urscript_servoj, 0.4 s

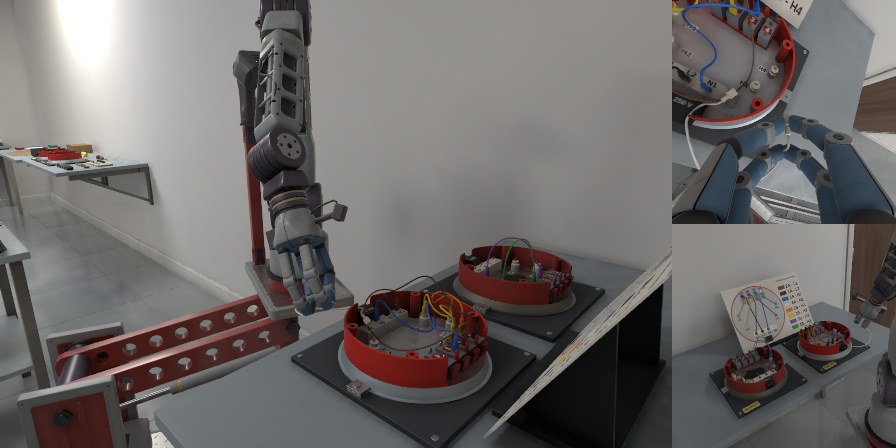R joints 111 1 137 50 20 -28, 217 -436 110, 8 -52 -85, -62 -69 36, 0, tips 19 -4 145, 18 10 148, -18 4 147, -18 -5 147. Torso joints 285. Base. Camera 22 -1037 414, 34 90 -27, 93 -36 -2
servoj([1.9398, 0.0211, 2.3965, 0.8658, 0.3516, -0.4841])
rq_move(255)
set_thumb([0.019, -0.004, 0.145])
set_index([0.018, 0.010, 0.148])
set_middle([-0.018, 0.004, 0.147])
set_ring([-0.018, -0.005, 0.147])
set_torso([0.285])
set_base([0.000, 0.000, 0.0000])

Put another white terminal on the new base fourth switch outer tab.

servoj([1.8064, -0.0430, 2.3432, 0.3370, 0.3142, -0.1105])
set_thumb([0.019, 0.024, 0.126])
set_index([0.018, -0.036, 0.113])
set_middle([-0.018, -0.039, 0.112])
set_ring([-0.018, 0.037, 0.113])
set_base([0.000, 0.000, -0.0001])
